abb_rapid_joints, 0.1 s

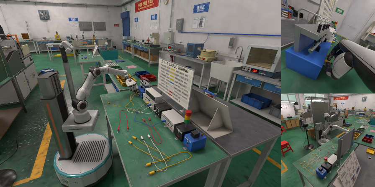R joints -48 32 80 -88 106 99, 627 301 856, 35 -17 -92, 33 -90 29, 0, tips 23 53 154, 26 80 157, 9 64 88, -15 61 79, -31 60 72. Torso joints 295. Base. Camera 606 -1226 1554, 4 91 -42, 100 -4 0
MoveAbsJ [-47.7,31.5,80.1,-87.8,106.0,99.0], vmax, fine, tool0;
g_MoveTo 0.0;
Set_thumb [22.9,53.2,154.2];
Set_index [26.1,79.8,156.9];
Set_middle [9.3,64.4,88.5];
Set_ring [-14.6,61.2,79.2];
Set_little [-31.4,59.8,72.0];
Set_torso [295.2];
Set_base [0.0,0.0,0.0];

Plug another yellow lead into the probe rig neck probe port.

MoveAbsJ [-47.4,32.6,78.3,-88.0,106.2,97.9], vmax, fine, tool0;
Set_thumb [26.9,67.4,147.4];
Set_index [29.0,64.5,148.5];
Set_middle [9.4,64.4,88.5];
Set_ring [-15.0,61.7,78.9];
Set_little [-30.8,59.7,72.0];
Set_base [0.1,0.1,0.0];
